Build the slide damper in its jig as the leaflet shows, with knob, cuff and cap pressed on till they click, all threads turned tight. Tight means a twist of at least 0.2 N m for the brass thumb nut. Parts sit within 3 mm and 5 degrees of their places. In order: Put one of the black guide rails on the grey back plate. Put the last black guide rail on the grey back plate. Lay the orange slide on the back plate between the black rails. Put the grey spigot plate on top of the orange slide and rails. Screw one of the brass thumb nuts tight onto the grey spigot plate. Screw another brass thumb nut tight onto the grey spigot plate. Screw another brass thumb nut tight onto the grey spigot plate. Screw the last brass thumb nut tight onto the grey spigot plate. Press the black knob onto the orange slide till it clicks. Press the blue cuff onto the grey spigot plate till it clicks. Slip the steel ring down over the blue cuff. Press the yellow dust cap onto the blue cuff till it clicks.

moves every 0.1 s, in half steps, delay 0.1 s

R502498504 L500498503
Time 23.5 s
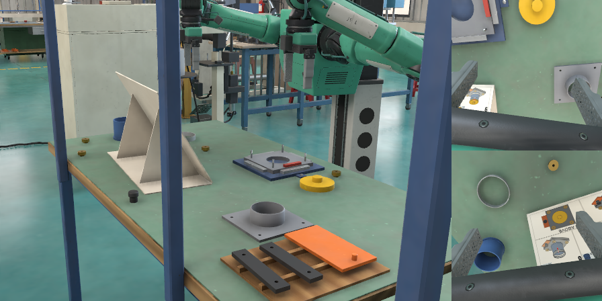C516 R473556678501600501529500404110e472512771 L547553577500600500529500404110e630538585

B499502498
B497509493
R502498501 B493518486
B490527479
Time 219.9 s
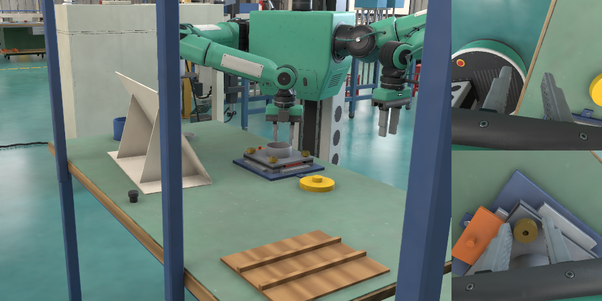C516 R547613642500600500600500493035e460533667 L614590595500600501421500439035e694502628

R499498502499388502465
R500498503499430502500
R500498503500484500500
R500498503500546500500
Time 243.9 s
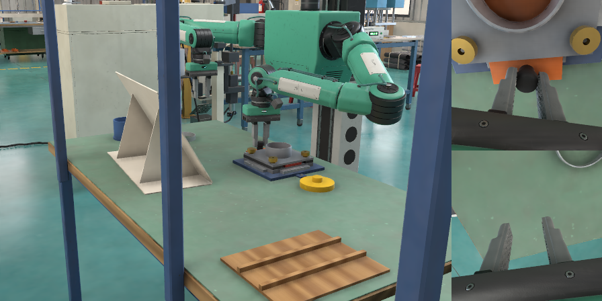C516 R478590730500600500409500458035e444531817 L528612641499600499404499471023e611570602

L503518500
L504506498
L504498498
L505488496
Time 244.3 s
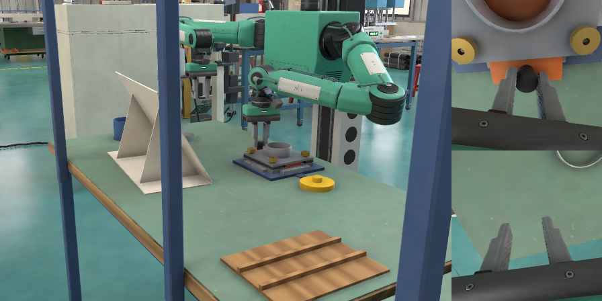C516 R478591730500600500409500458035e444531817 L528612641499600500404499471023e612570602

hold
hold
hold
hold
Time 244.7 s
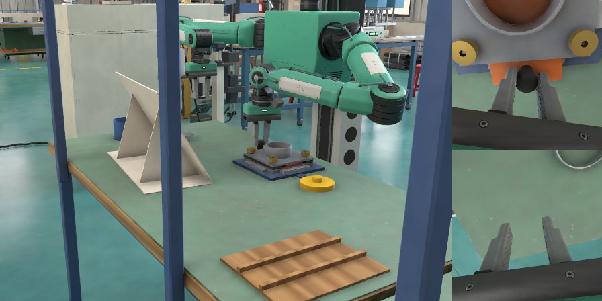C516 R478590730500600500409500458035e444531817 L528611640499600500404499471023e612569601

L502498501
L500504503500500497517
hold
hold
hold
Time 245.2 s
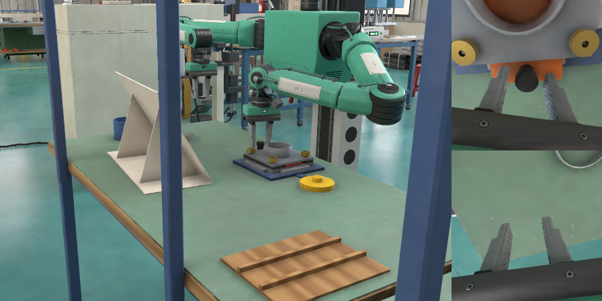C516 R478590730500600500409500458035e444531817 L528612640500600500404500471040e612569602

hold
hold
R473502490500504500540 L502478501
R442504477500506500540 L502456501500496500500
R418506470500508500540 L499440504500478500500
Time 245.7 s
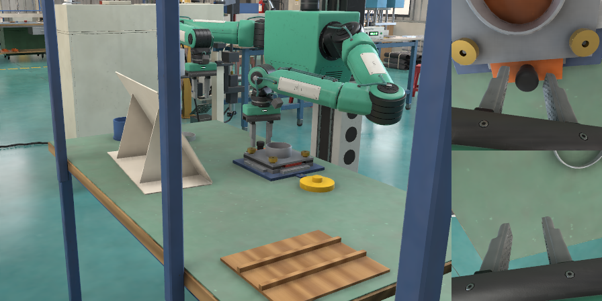C516 R476591729500600500409500459037e444531817 L528610640500600500404500471040e611569601

R404508465499510502540 L502436511500456500500
R398508463499512502533 L501436523500440500500e472468492
R398508463499512502500 L500444534501434498500e467454488
R398508463499512502500 L498456536501440498500e464458491
